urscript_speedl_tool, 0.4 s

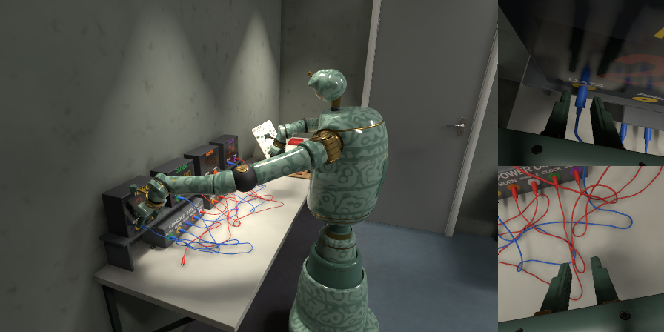R 106 541 1511, -37 91 16, 39 0 92, 26. L -416 573 957, -51 83 23, 40 0 92, 26. Base. Camera 753, -1 34 94, 100 2 0

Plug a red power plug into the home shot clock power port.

speedl(in_tool([0.000, 0.000, 0.000, 0.00, 0.00, 0.00]), a=5) # right
rq_move(195) # right
speedl(in_tool([-0.032, 0.027, -0.069, 0.20, -0.03, -0.32]), a=5) # left
rq_move(194) # left
set_base([0.000, 0.000, 0.000])
